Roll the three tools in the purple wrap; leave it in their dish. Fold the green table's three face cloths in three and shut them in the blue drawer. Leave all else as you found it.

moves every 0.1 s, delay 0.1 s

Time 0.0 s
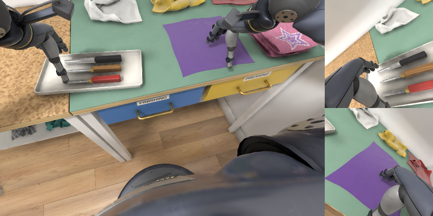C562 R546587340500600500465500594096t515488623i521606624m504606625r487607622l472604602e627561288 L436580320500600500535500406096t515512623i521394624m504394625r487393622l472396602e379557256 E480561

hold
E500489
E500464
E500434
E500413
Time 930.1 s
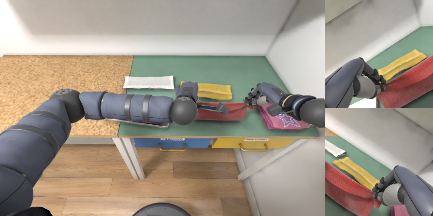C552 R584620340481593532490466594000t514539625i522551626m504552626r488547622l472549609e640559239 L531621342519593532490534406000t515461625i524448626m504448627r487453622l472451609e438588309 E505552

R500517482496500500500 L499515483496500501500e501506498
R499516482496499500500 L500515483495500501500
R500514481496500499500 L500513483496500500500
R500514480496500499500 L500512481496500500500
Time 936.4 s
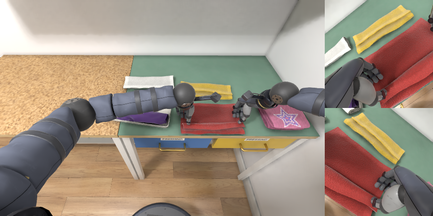C553 R584644342489596476491523597024t515527624i521566625m504567625r488567621l472569609e630559267 L530644340511596476491477403024t515473624i521433625m504434625r488433621l472431609e443592307 E505552

R502491510504501499500 L499491511504499501500
R501492511504500499500 L499492512504499501500e501491504
R501493512504500499500 L499494513505499501500
R501494512505501498500 L499495513505500501500
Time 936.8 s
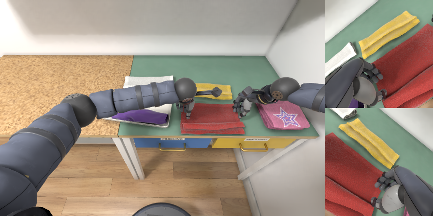C552 R585641347490598482491517598024t515527624i521566625m504567625r488567621l472569609e630559268 L530641346510598482492483402024t515473624i521433625m504434625r488433621l472431609e444590309 E505552

R501496511506501498500 L500496512505500501500
R500496510505501499500 L500496512505499502500
R500498506503500499500 L499498507
L499499503501500500500
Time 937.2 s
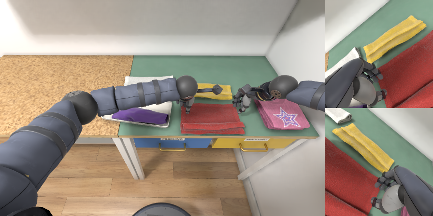C552 R585639352492599488493511599024t515527624i521566625m504567625r488567621l472569609e629559269 L529639351508599488493489401024t515473624i521433625m504434625r488433621l472431609e445588309 E505552

R500500500500500500500
R500500499
hold
Re501505498
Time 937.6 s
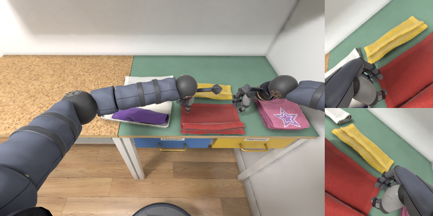C552 R585639352492599489493511599024t515527624i521566625m504567625r488567621l472569609e629559269 L529639351508599489493489401024t515473624i521433625m504434625r488433621l472431609e445588309 E505552

R500500500e502513495
Re502520493
Re501522493
Re501521492
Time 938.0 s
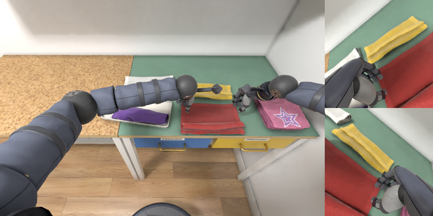C552 R585639352492599489493511599024t515527624i521566625m504567625r488567621l472569609e630566266 L529639351508599489493489401024t515473624i521433625m504434625r488433621l472431609e445588309 E505552

Re500520493
Re499520494
Re498520494
Re497521494
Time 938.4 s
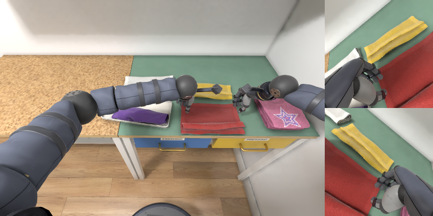C553 R585639352492599489493511599024t515527624i521566625m504567625r488567621l472569609e629575263 L529639351508599489493489401024t515473624i521433625m504434625r488433621l472431609e445588309 E505552

Re496521495
Re495521495
Re494522495
Re492523495
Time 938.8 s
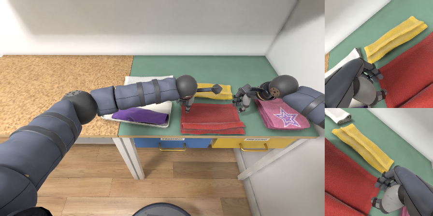C552 R585639352492599489493511599024t515527624i521566625m504567625r488567621l472569609e627584261 L529639351508599489493489401024t515473624i521433625m504434625r488433621l472431609e445588309 E505552

Re491523496
Re490523496
Re488524497
Re486525497
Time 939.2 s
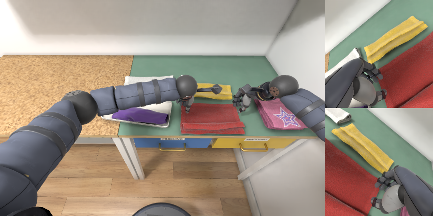C552 R585639352492599489493511599024t515527624i521566625m504567625r488567621l472569609e624592260 L529639351508599489493489401024t515473624i521433625m504434625r488433621l472431609e445588309 E505552

R500499494505500500500e493520487 L501499493505500500500
R499499485511500500500 L501499483511500499500
R499498479515500501500 L501498476515501499500
R498498477517499501500 L501498475516501499500
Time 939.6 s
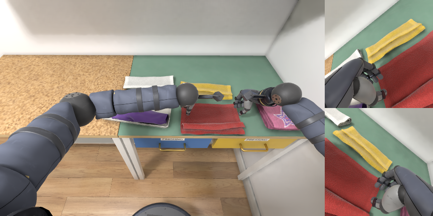C553 R585639348492600499493500600024t515527624i521566625m504567625r488567621l472569609e623600253 L530639347509600499493500400024t515473624i521433625m504434625r488433621l472431609e444589308 E505552

R499499479517499501500 L501499477517501499500e497508496
R499500480516499502500 L502501478516500498500e499508496
R498502480515499502500e503502461 L502502478515500498500e502509495
R499503479515500501500e497508460 L501503477515501499500
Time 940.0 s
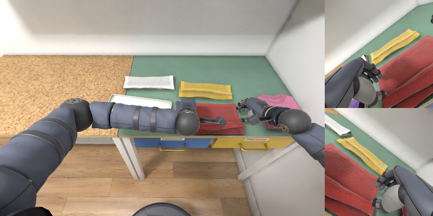C553 R584639339489596527492472596024t515527624i521566625m504567625r488567621l472569609e629599231 L530639337511596527492528404024t515473624i521433625m504434625r488433621l472431609e442594306 E505552

R499506480514500501500e493511462 L500506478514500499500
R499509483512499501500e487516465 L499509482513500499500
R500511489509500501500e484518473 L499510488509500499500
R500510495e487514485 L500509495
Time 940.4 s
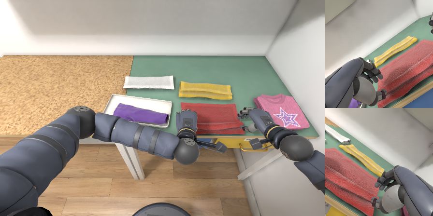C552 R584642332487589544492455589024t515527624i521566625m504567625r488567621l472569609e624605216 L530642330513589544492545411024t515473624i521433625m504434625r488433621l472431609e444599304 E505552

R500510499502500500500e491510494 L500510499501500500500
R500510500 L500509501501500500500
R500507500 L500506500501500500500
L500503500
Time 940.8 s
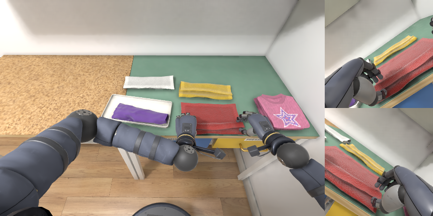C552 R584645332487588546492453588024t515527624i521566625m504567625r488567621l472569609e621608214 L531645329513588546492547412024t515472624i521433625m504434625r488433621l472431609e444601302 E505552

hold
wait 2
R500500500
R500500501 L500500501t500502501
R500500505 L500500505
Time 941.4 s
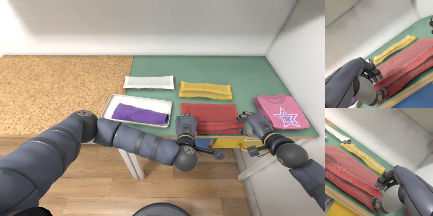C552 R584646332487588545492453588024t515527624i521566625m504567625r488567621l472569609e621608214 L531646330513588546492547412023t515472624i521433625m504434625r488433621l472431609e444601302 E505552

R500500509 L499500509
R500500511 L500500511
R500500512 L500500511t500499499
R500500511499500500500 L500500511499500500500
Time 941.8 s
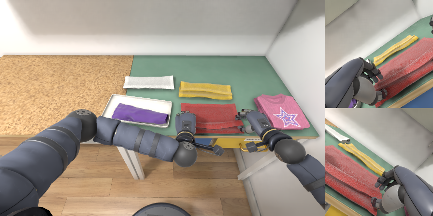C552 R584646337487588545492454588024t515527624i521566625m504567625r488567621l472569609e621609219 L531646334513588546492547412025t515474625i521433625m504434625r488433621l472431609e444600303 E505552

R500500510498500500500 L500499511498500500500t500499500
R500500510498500500500 L500499512497500500500
R501500511497500500500 L500499512497500500500e499493505
R500499511496500500500 L500500511497500501500
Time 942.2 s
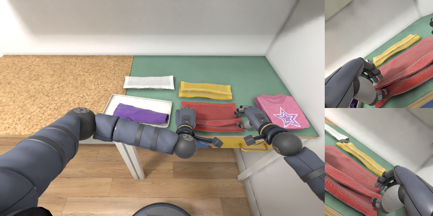C552 R584646341487590542492457590024t515527624i521566625m504567625r488567621l472569609e622608225 L531645339513590542492543410024t515473625i521433625m504434625r488433621l472431609e443598304 E505552

R500499510496500499500 L500500511496500501500
R500499510497500499500 L500499512496500500500
R500499510496500500500 L500499512496500500500
R500499511495500500500 L499500511495500501500
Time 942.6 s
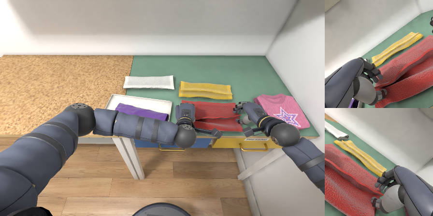C552 R584645345488592538492461592024t515527624i521566625m504567625r488567621l472569609e623607229 L531645343512592538492539408024t515473625i521433625m504434625r488433621l472431609e443597305 E505552

R500499511494500499500 L499500512494500501500
R500499511493500499500 L500499512493500500500
R500499511493500499500 L500499512493500500500e501491505
R500499511493500500500 L500499512493500501500
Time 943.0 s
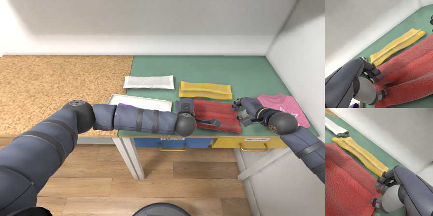C552 R585645350489596527491472596024t515527624i521566625m504567625r488567621l472569609e623605239 L530645349511596527492528404024t515473625i521433625m504434625r488433621l472431609e443593307 E505552

R499499511493500500500 L501499512493500501500
R500499511493500499500 L501498512493500501500
R499499510494500499500 L500499510494500500500
L499499506
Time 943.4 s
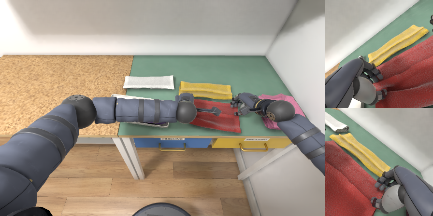C553 R584645354490598517491482598024t515527624i521566625m504567625r488567621l472569609e621604248 L531645353510598517492518402024t515473625i521433625m504434625r488433621l472431609e444591308 E505552

R500499501499500500500 L500499502499500500500
hold
hold
hold
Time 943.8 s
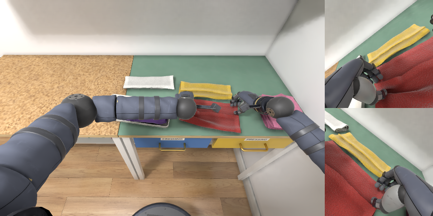C552 R584645355490598516491483598024t515527624i521566625m504567625r488567621l472569609e621604248 L531645354510598516492517402024t515473625i521433625m504434625r488433621l472431609e444590308 E505552

R500495500499500500500 L499495502499500500500
R500489500498500500500 L500489503498500500500
R500486501498500500500 L500486505498500500500
R499487501498500500500 L500488505498500500500
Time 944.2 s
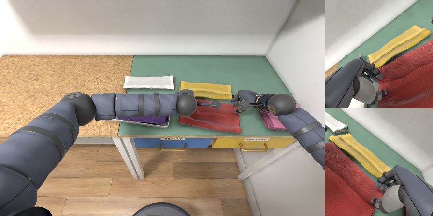C552 R584641355490598514491485598024t515527624i521566625m504567625r488567621l472569609e622602250 L531641355510598514492515402024t515473625i521433625m504434625r488433621l472431609e444589309 E505552

R500493500 L499493503
hold
hold
hold
R501505498495502498500 L499505506495503502500
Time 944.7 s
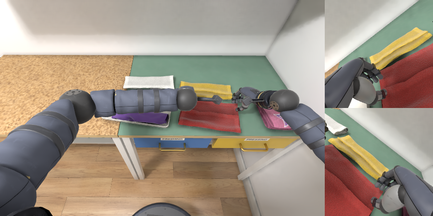C552 R584639355490599513491486599024t515527624i521566625m504567625r488567621l472569609e622601250 L531639356510599513492514401024t515473625i521433625m504434625r488433621l472431609e444588310 E505552

R502510496490504497500 L498511512491507504500e505491504
R502512496489504496500 L498512514490508505500
R502511497489504496500 L499511511490507505500
R502510497490504497500 L500509507491506504500
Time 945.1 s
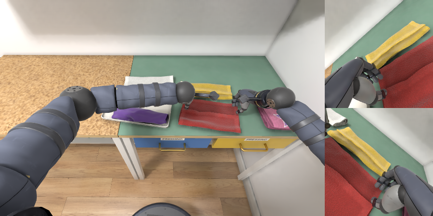C553 R585644353495600500496499600024t515527624i521566625m504567625r488567621l472569609e620601255 L530644360505600500482501402024t515473625i521433625m504434625r488433621l472431609e447585311 E505552

R501509499492503498500 L500508504492506503500
R500508500495502499500 L500508502
R499507500 L499508501499501501500
R500507499 L499507500
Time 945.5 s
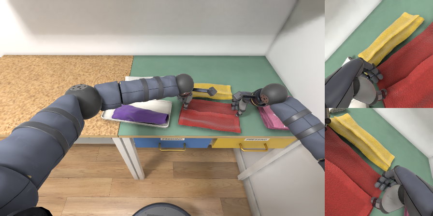C553 R586648352497599490500510600024t515527624i521566625m504567625r488567621l472569609e618602258 L529648361501600490476491403024t515473625i521433625m504434625r488433621l472431609e449585311 E505552

R500506499 L500505499
L500504499
Rm499500500 L500502500
hold
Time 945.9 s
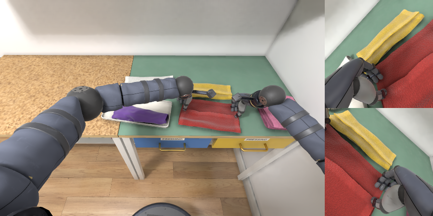C552 R586649352497600491500509600024t515528624i521566625m504567625r488567621l472569609e618602258 L530649361500600491476491403024t515472625i521433625m504434625r488433621l472431609e449585311 E505552

R500502500 L500502500m500499501
Rt500495500i500505500m500504501r500505500l500505500 Lt500505499i500496500m500495501r500496500l500496500
R500503499502500500500t500488500i500512500m500511501r500510500l500510500 L500502500501500500500t500512499i500489500m500488501r500491500l500491500
R500503499503500500500t501487500i500513500m500512501 L500502499t500513499i500488500m500486500
R500502500501499500500t501489500i500512500m500512501 L499502496500498500500t500511500i500489500m500488500
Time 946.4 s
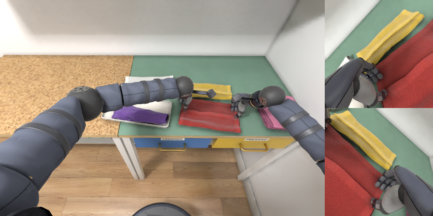C552 R586649352497600493500507600035t515521624i521572625m504571625r488574621l472576609e619603257 L530649361500600492476492403036t515479624i521428625m504428625r488427621l472424609e449586311 E505552

R501502501499498500500t501493500i500508500m500509500 L499502494500497500500t500507500m500492500
R501503500499498500500 L499502493500496500500m500495501
R501503499500498500500t500502500m500504500r500497500l500497500 L499502491500496500500t501492500i500502500m500500501r500503500l500503500
R501502499501497500500t500512499i500496500m500498500r500496500l500496500 L499502490501496500500t501482499i500509500m500506500
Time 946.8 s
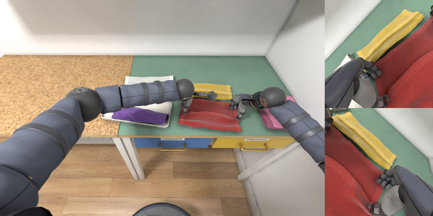C552 R586649352497600493498507600051t516513624i521579625m504579624r488577621l472578609e619602256 L530649359501600492480493402053t515487624i521419625m504418625r488424621l472422609e448587310 E505552

R501503499501497500500t500520497i500491500m500495500 L499503490501496500500t502476496i500513499m500508499
R501503499501498500500t501522496i500489499m500493500 L499503491501496500500m500507499
R501502498501498500500i500491499m500494500r500498500l500498500 L499502491500496500500t500492498i500506499m500505499r500504500l500504500
R501502498501497500500t500504500m500495500r500496500l500496500 L500501490500496500500t499501501i500502500m500504500r500505500l500505500
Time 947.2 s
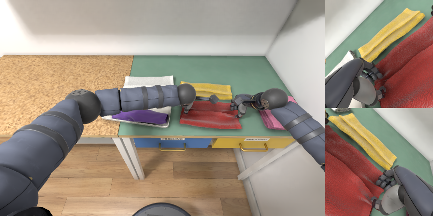C552 R586649351498600495494505600023t516534621i521571624m504573624r488573621l472575609e620602255 L529650355502600494486495401020t517464620i521431624m504427624r488427621l472425609e447588310 E505552

R501502498501498500500t499497501i500498500r500495500l500495500 L500501490501497500500t499506503i500500501m500502501r500505500l500505500e499500500
Rt499495502i500500501r500495500l500495500 L500501494501498500500t499507503r500503500l500503500
R501502499500499500500t499494502i500501501m500499501 Lm500501501r500503500l500503500
R500502500l500498500 Lr500503500l500503500
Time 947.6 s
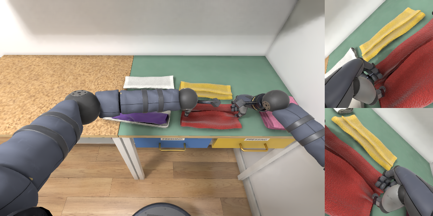C552 R586649351498600496492503600020t516534622i521568625m504570624r488567621l472569609e621602254 L529649352502600496490496401022t515468623i521432625m504429625r488433621l472431609e447588310 E505552

Rt499495501r500498500l500498500 Lt500503501
Rt499496501m500499500 Lm500501500l500502500
Rt499496501 Lt500503501r500501500
R500502499502500500500e499504495 L500502499502500500500t500503501
R499501499505500501500 L500501499506500499500
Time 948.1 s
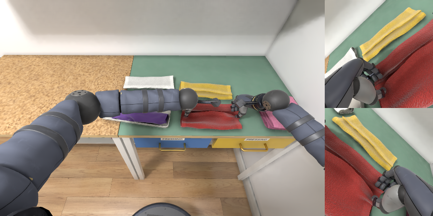C552 R586649351498600497491503600023t515531623i521568625m504569625r488565621l472567609e620602254 L529649352502600496490496401023t515469624i521432625m504430625r488436621l472434609e447588310 E505552

R499500499507500501500t500497501i500501500 L500500499508500499500
R499500499508500500500 L500500498508500499500
R499500499506500500500 L500500498506500499500m500501500
R499501498504500501500 L500501499504500500500
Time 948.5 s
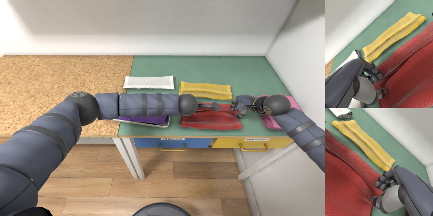C552 R586649351497600506491494599024t515529623i521569625m504568625r488565621l472567609e621603250 L529649352503600506489506401024t515470624i521432625m504430625r488436621l472434609e446589309 E505552

R499502497 L500502498503500500500r500501500
R500501497501500500500 L500501497l500501500
R500502496l500499500 L499502496
R500502495 L499502495
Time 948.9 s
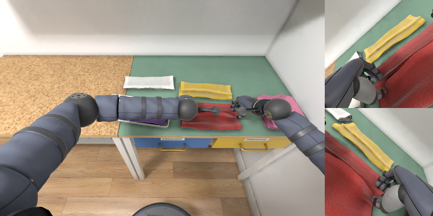C552 R586649350497599510491490599024t515530624i521569625m504568625r488565621l472567609e622603248 L529649351504599510489511401023t515470624i521432625m504431625r488437621l472435609e445590309 E505552

Rt500497501 L500501495
R500501498
hold
Rr500499500
